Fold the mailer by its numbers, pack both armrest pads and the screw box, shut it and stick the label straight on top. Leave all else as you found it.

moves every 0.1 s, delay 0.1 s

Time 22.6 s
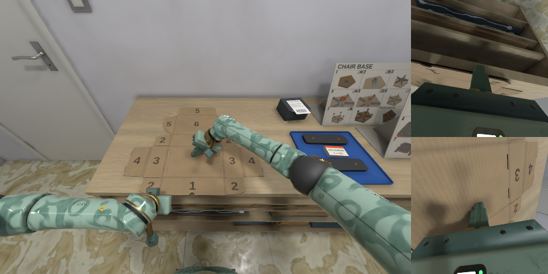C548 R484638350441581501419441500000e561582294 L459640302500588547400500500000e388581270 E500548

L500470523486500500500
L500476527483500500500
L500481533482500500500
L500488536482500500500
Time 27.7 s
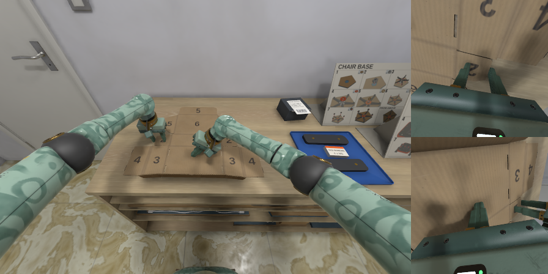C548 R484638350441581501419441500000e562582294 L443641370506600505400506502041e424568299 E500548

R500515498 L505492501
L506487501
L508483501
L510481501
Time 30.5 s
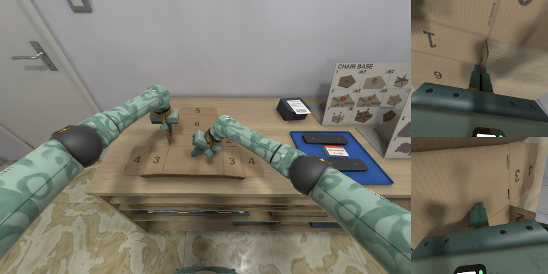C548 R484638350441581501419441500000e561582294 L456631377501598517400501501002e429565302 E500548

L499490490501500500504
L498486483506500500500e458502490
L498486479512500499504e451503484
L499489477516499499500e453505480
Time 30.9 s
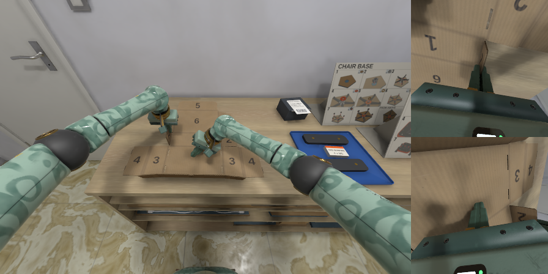C548 R483638349441581501419441500000e561582294 L456628373500597524400500501003e419566299 E500548

L500492475516500499500
L501496474510500499500
L501500473504501499500
L501505474
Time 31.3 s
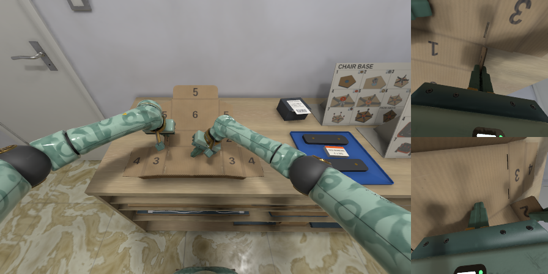C548 R483638349441581500419441499000e561582294 L455625364500589546400500500003e402569290 E500548

L501509474
L501513477498501500500
L502515479
L501517482
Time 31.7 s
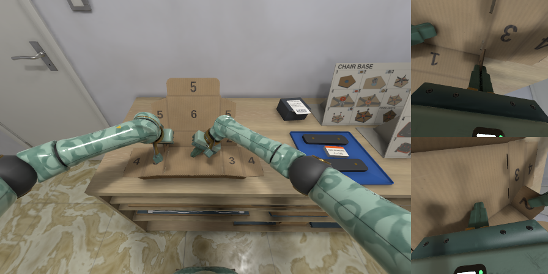C548 R483638349441581500419441499000e561582294 L455627354500587549400500500003e397572286 E500548

L501517486
L501514491
hold
hold
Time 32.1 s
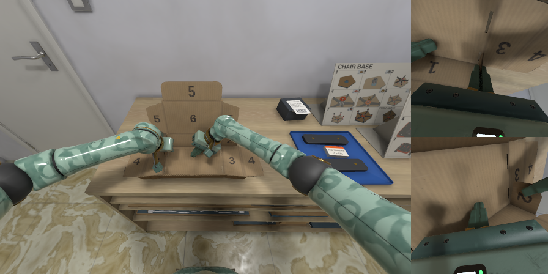C548 R483638350441581500419441499000e561582294 L455631349500587549400500501003e395574283 E500548

L501507500497500499500
hold
R503512499 L501507500497501499490
R508497499499500496500 L500508498
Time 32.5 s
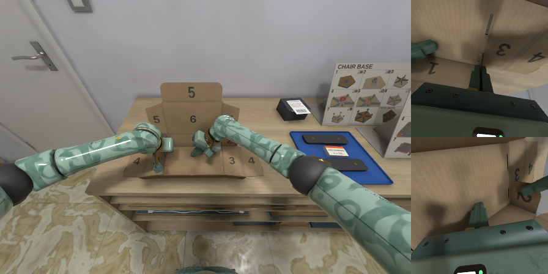C548 R483638350441581500419441499000e561582294 L455631349500587549400500500002e395574284 E500548

R517482499500500495540 L500510496
R535477502504500494540 L500512494498500500500
R549480505508500493540 L501514493
R559490506511501492540 L501514494
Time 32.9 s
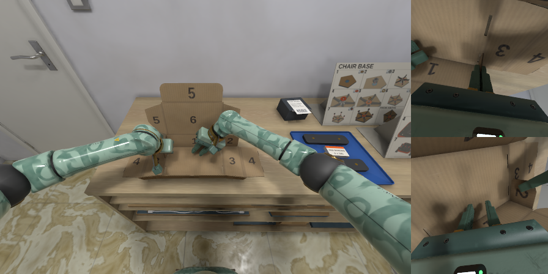C548 R491632349445584502416445498040e570580294 L455631347501587550400500501002e395574282 E500548

R563495507512501492538 L501513497
R564497508512501493500 L500512498
R563497509512501493500 L500512499
R563497509512501492500 L500511500496500501500
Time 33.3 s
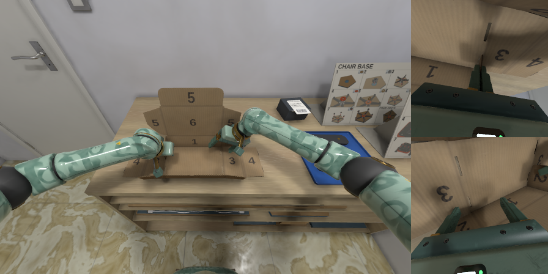C548 R517629352455587518411456491090e591577289 L456633346500587550400500501002e395575282 E500548

R561498509512501492500 L501510500496500503500
R556499516511501493500
R547500524508501495500
R531503533504501497500 L500509500
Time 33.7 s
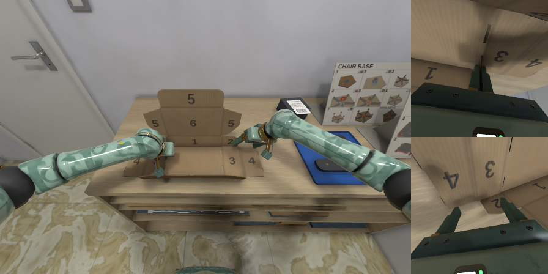C548 R542627357465587535406468485090e606575280 L456634346498587549400498500002e396575282 E500548

R517504538
R506503526
hold
hold
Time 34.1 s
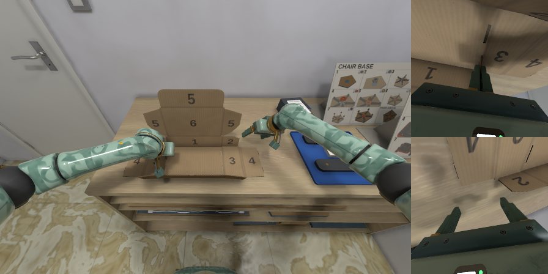C548 R552628370467586538406471485090e602574284 L456634346499587549400498500002e396575282 E500548

R499501501
hold
R497502501
R483503500 L500510500
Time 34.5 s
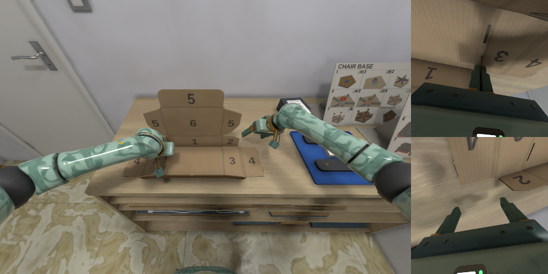C548 R552628370467586539406471485090e602574284 L456634346498587549400498500002e396575282 E500548

R471504497 L500511500
R475504485
R487503472e515501488
R490501466
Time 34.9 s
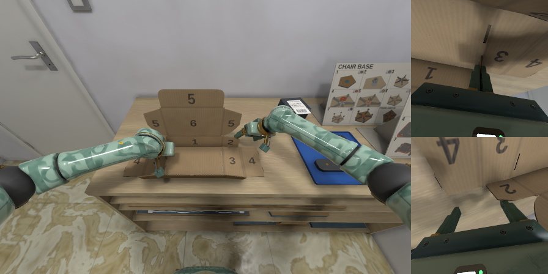C548 R543629365467586539405471485090e600576285 L456634346499587549400498500002e396575282 E500548

R484501466
R475501473
R467501481
R462501493
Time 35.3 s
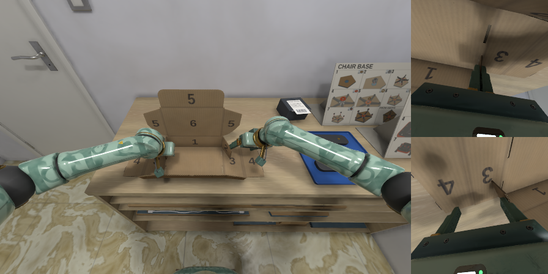C548 R534630352468586539405471485090e605577280 L456634346499587548400498500002e396575282 E500548

R461501503500499500500
R461502514
R468501523
R480500522
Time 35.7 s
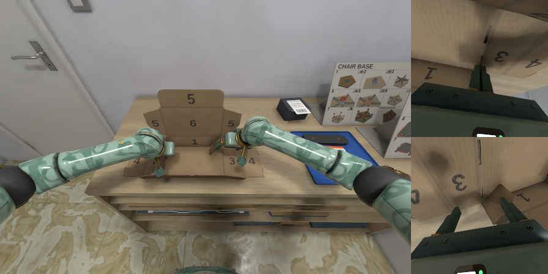C548 R519630354467586539406471485090e595580286 L456634346498588548400498500002e396575282 E500548

R491500516
R497500509
R499497503
R500479498
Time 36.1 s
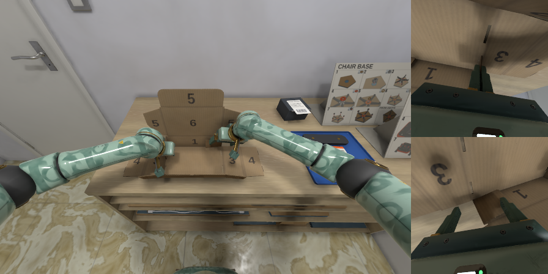C548 R515630360467586538406471484090e587579290 L456634346498588548400498500002e396575283 E500548

R501462491500501500500
R504462475500501499500
R506474459499501498500
R509485449499502497500
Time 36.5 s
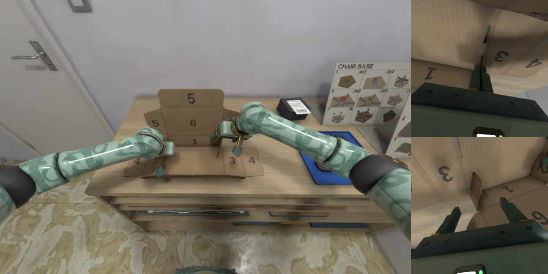C548 R516616352468586539405472485090e592575290 L456634346498588548400498500002e396575283 E500548

R510493445499502496460e525494487
R512498443498502496460
R515501443498502496460
R519506444498502496460
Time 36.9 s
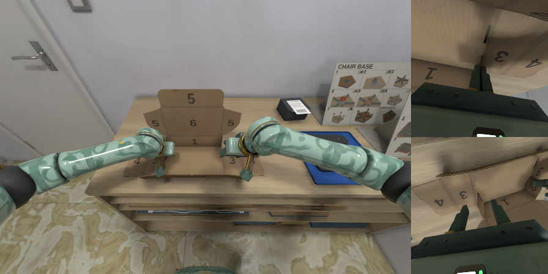C548 R521613328474588540403477488046e602573285 L456634347498588548400498500002e396576283 E500548

R520509448498502496460
R514507468498501497487
R505503488
hold
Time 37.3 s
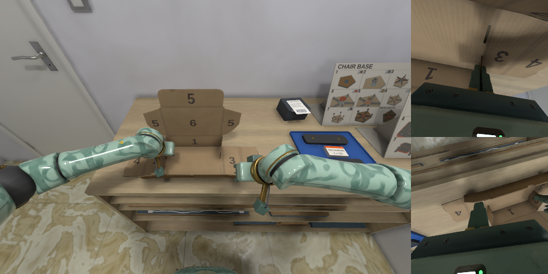C548 R527615311478590539402481491000e610573278 L456634347498588548400498500002e396576283 E500548

hold
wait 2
R500501502
hold
R500501501
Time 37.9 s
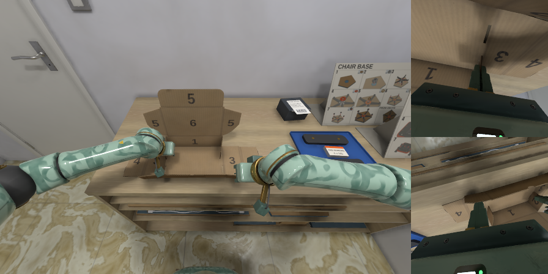C548 R527616311479590538402481491000e610573278 L456634346498588548400498500002e396575283 E500548

hold
R500501501
hold
R501512501
R502532502
R505542507
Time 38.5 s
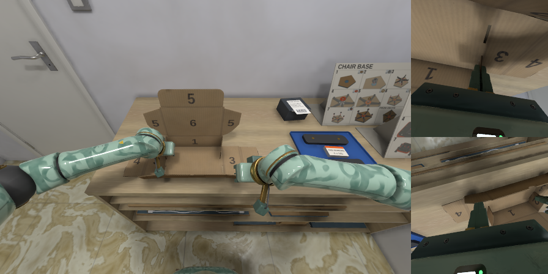C548 R528618311479590538402481491000e610574277 L456634346498588548400498500002e396575283 E500548

R509538515
R509525523499500500500
R506510530496500500500
R499500533493500500500
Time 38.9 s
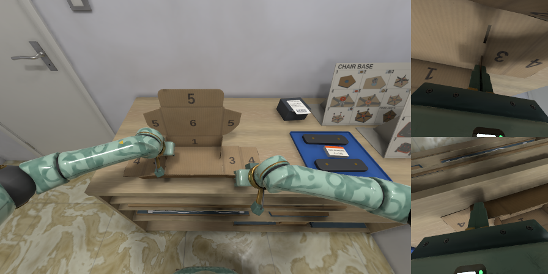C548 R530632317479590538402481491000e610579273 L456634347498588548400498500002e396575283 E500548

R491496533489500500500
R483495529486500500500
R475495523486500500500
R469497516486500500500
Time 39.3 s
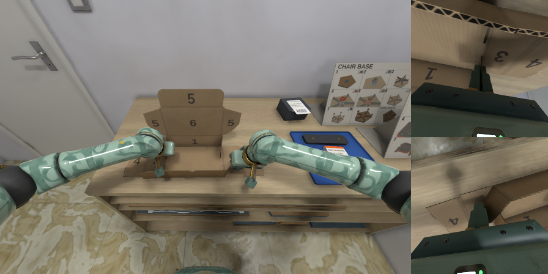C548 R527632330479595523402480494000e602576283 L456634347498588548400498499002e396575283 E500548

R465500507486500500500
R464503497488500500500
R466505488492500500500
R473505485496501500500
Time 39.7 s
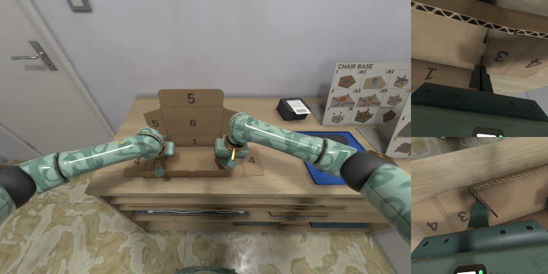C548 R513631333479598504402480497000e586575293 L456634346498588548400498500002e396575282 E500548

R483505485
R491504489
hold
R499500500500499500540
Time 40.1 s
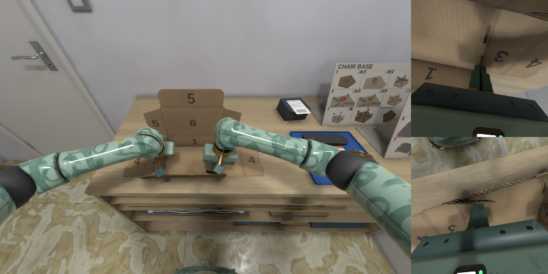C548 R505633327480598500402480499000e581576294 L456634347498588548400498500002e396575283 E500548

R500500501499499500540
R500501501499500500540
R501501501500501500523
hold
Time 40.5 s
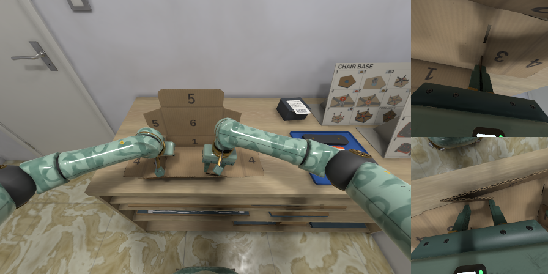C548 R505633327480598500402480499042e580576294 L456634346498588548400498500002e396575283 E500548

hold
R502500508508500497500
R507498521522501490500
R517497526532502487488 L500509499
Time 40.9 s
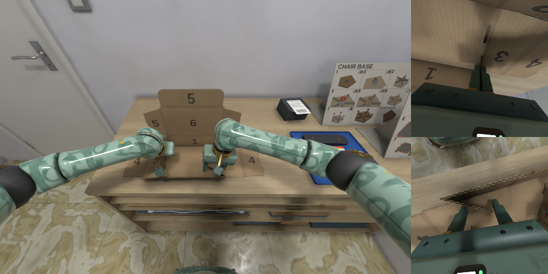C548 R505633328481598505402481498056e581576294 L456634346498588548400498500002e396575283 E500548

R529499521537503487500 L500506499
R530504517531503491500 L500502499
R520508518519502496500e510505493 L500499499
R509510523509501499500 L500497500
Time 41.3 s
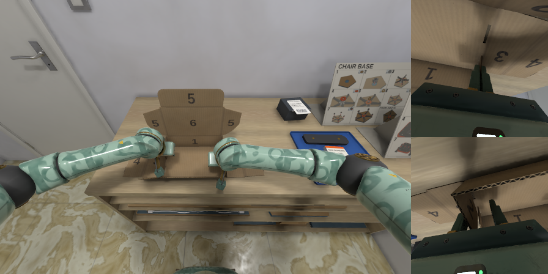C548 R515633337498587549400499498044e586578291 L456634346498588548400498500002e396575282 E500548

R503509527 L499498500
R501510521
R501508511
R501505502501500500460
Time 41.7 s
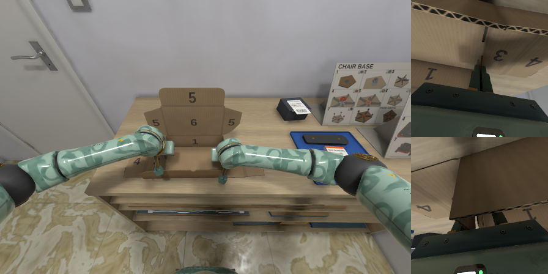C548 R517635347500583555400500499044e584577292 L456633346499589546400498501002e396575282 E500548

R500503499501500500460
R500503498501499500473
hold
L500499500
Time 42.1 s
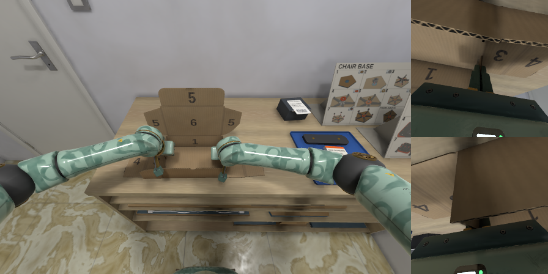C548 R517635348499583555400500499003e584577292 L456633346499589546400498501002e396575282 E500548

hold
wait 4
L500498499
hold
hold
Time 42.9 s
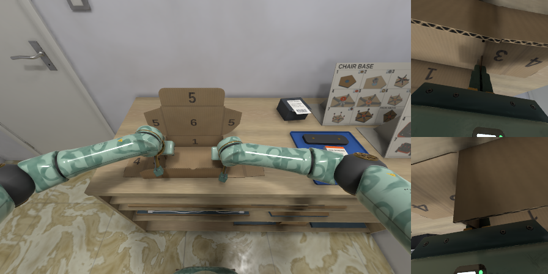C548 R517635348498583555400499498003e585577292 L456633346499589546400498501002e396575282 E500548

hold
L500499499501500500540
L500499499501500500540
L500500500500500501525
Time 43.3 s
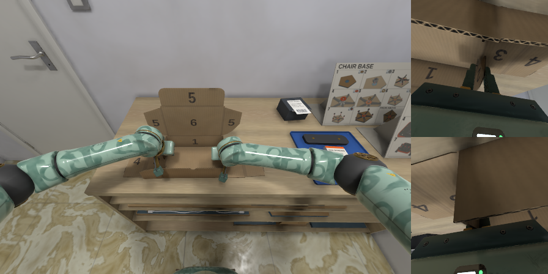C548 R517636348499583555400500498003e585577292 L456633345499588547400498501034e396575282 E500548

L500500500
L505497501500500499500
L514493503500499497500e507497507
L522491505500499497500
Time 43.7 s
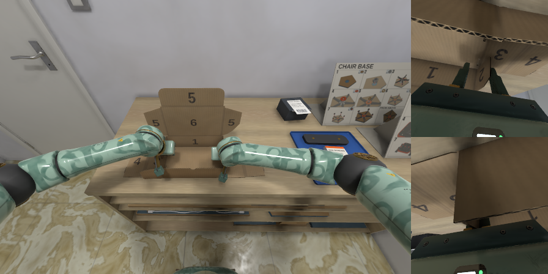C548 R517636348499583555400500498002e585577292 L457632346499588547400499500044e396575283 E500548

L527495505498499499500
L528498506496500500500
L527499509496500500500
L523499513
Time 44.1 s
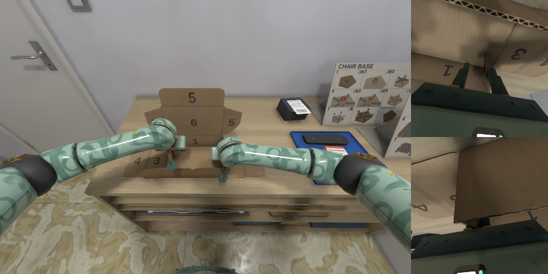C548 R517636348499583555400500499002e585577292 L468630349500590543400500499044e405574288 E500548

L518499516
L512500515
L507500512
L503499508
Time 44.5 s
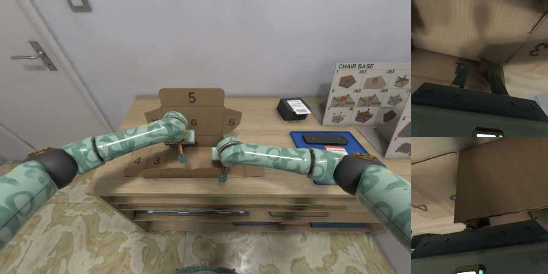C548 R517636348499583555400500499002e584577292 L475630355500591542400500499044e414574293 E500548

L501499504
L500490499
L499470493
L492460483498500499500e479481502
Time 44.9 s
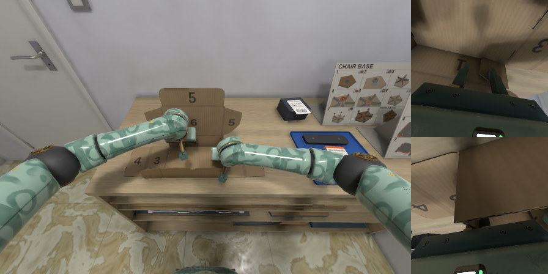C548 R517636348499583555400500499002e584577292 L476627356500591542400500499044e415574294 E500548

L480468470495501497500e465482493
L469482459493502495500
L464492454492502495500
L463498451490502495460
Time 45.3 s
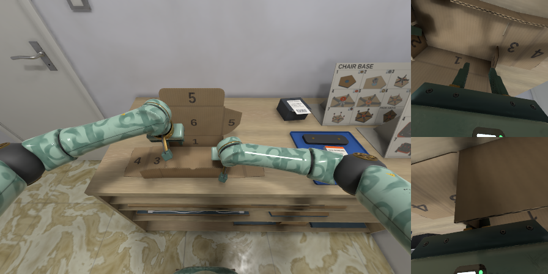C548 R517636348499583555400500499002e585577292 L466615342506593537400506501044e402567291 E500548

L463500450490502494460
L463503449489502493476
L465509447486502492500
L473509457487502493500
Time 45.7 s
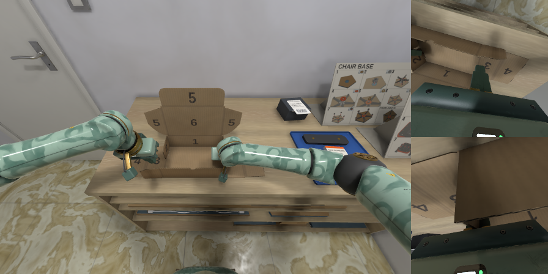C548 R518636348499583555400500498002e585577292 L451615321516596523401516502000e382564275 E500548

L486505476492501496500
hold
L500501499
hold
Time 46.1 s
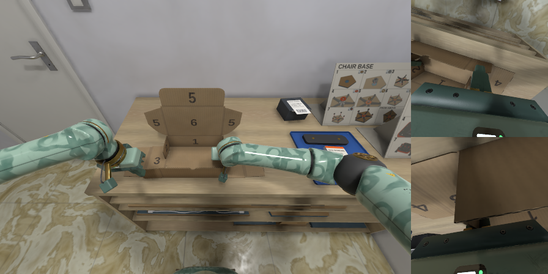C548 R517636348499583555400500499002e585577292 L446617312521597513402521502000e374561265 E500548

hold
L500521500
L499540503500501500500
L495539512
L492526521500500500500
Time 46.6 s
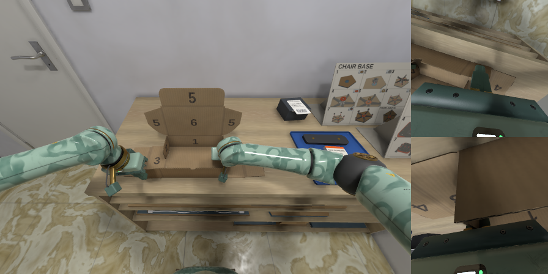C548 R517636348499583555400500499002e585577292 L446626313521597513402521502000e375565265 E500548

L494513529499500500500
L500504533497500500500
L510499533497500500500
L517499530496500500500
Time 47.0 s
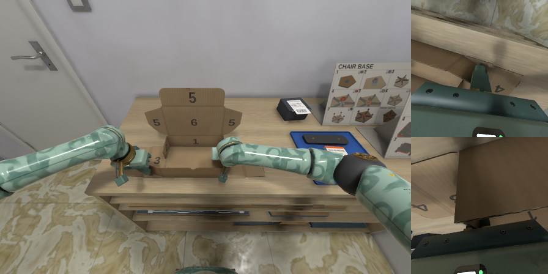C548 R518636348499583555400500499003e584577292 L444633324521597510402521502000e380569270 E500548

L525499523496500500500
L531499516496499500500
L535499506496499500500
L535499496497500500500
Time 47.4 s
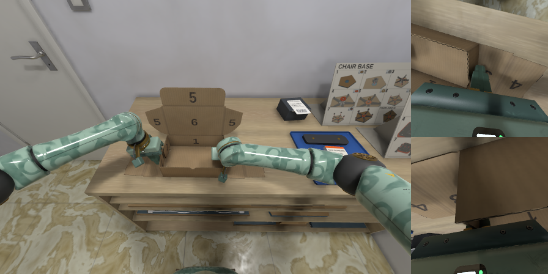C548 R518636348500583555400500499003e584577292 L454633334521598504402521501000e391571281 E500548

L533499487498500500500
L528500480
L519500480
L510500484
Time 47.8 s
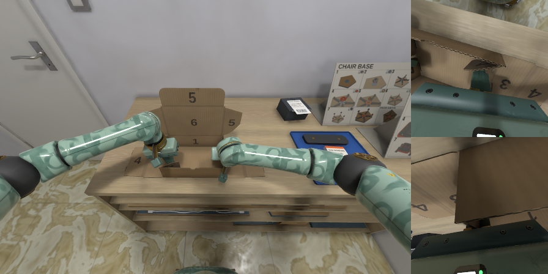C548 R517636348499583555400500499003e584577292 L467632330521598500402521500000e398572286 E500548

L504501491
L501497497
L500477503
L496457508
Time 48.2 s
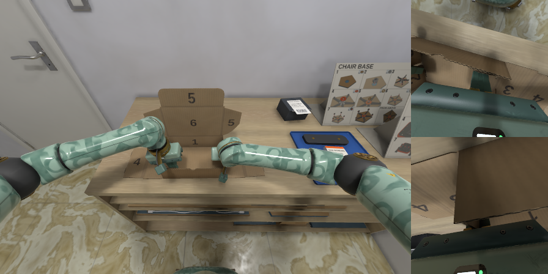C548 R517636347498583555400500498003e585577292 L470632325521598500402521500000e398573285 E500548

L480457511499500497500
L461469513499500494500
L447484514500500492500
L441495514500500491500
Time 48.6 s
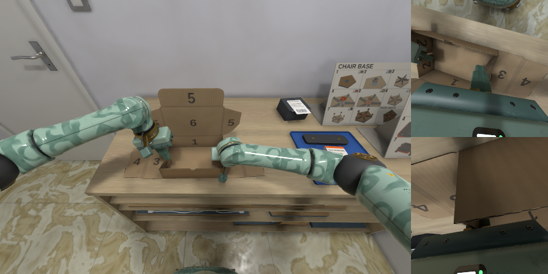C548 R517636347499583556400500498002e585577292 L461616329525597500403525499000e391564284 E500548

L439500513499500490500
L440502513500500490500
L440508513500500490500
L442514512500500490500
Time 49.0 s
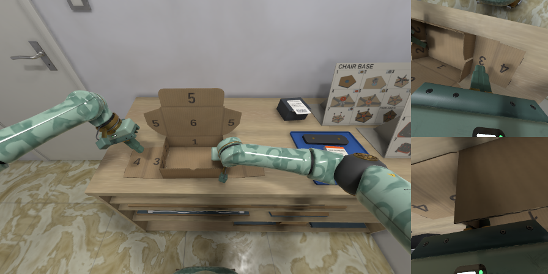C548 R517636347498583556400500498002e585577292 L436615335539592500408539499000e379562272 E500548

L444521511500500490500
L450525510501500490500
L470517506501500494500
L490506502500500498500
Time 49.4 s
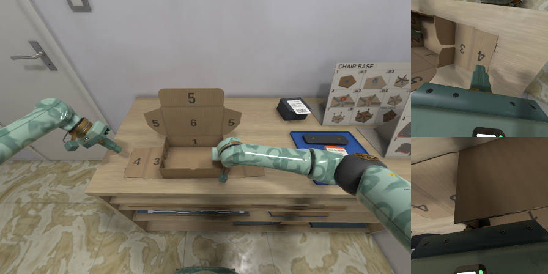C548 R517636347499583556400500498002e585577292 L412623340553585500415553499000e378565269 E500548

L500501500
hold
R501504500501501500500 L501503500
R501504500501501502500 L501514499500500500500
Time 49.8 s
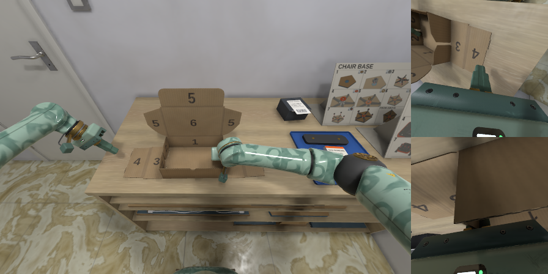C548 R517636347499583556400500498002e585577292 L410625340555583500417555499000e378566269 E500548

R501504500501501505500 L501527498500500499500
R502504500501500507500 L501534498500500498500
R502503500501500508500 L500532498500499498500
R502503500501500507500 L500520498
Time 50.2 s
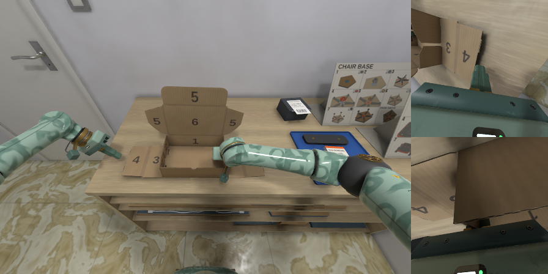C548 R518636348494583555400494498003e587577291 L410634340557582500418557499000e381570270 E500548

R502503500501500506500 L503507499
R501503500501500504500 L517501500
L531500501
R500504500501501497500 L529495500
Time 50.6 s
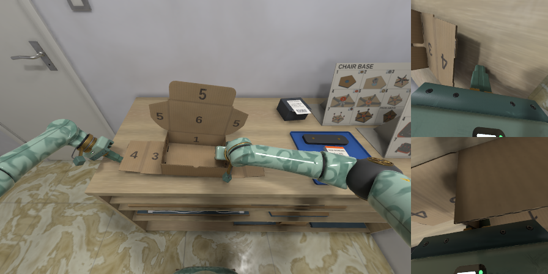C548 R518635348487582555401485498002e591578289 L413640339557582501418557499000e383573270 E500548

R500504500501500493500 L519487500
R499504500501500492500 L516477500
R499504500501500493500 L522470500
R499504500501500494500 L528470500
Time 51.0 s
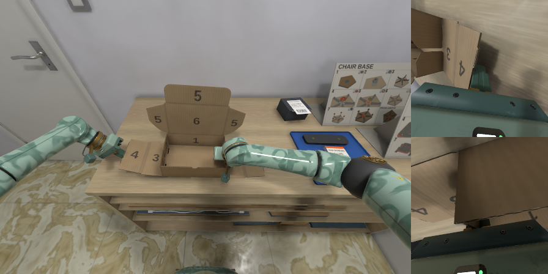C548 R518636348494583556400493498003e588578290 L423635339557582501418557499000e382572270 E500548

R500505500501500495500 L531475500500500499540
L531483500500500496540
L529491501500501494540
L525497501500501492540
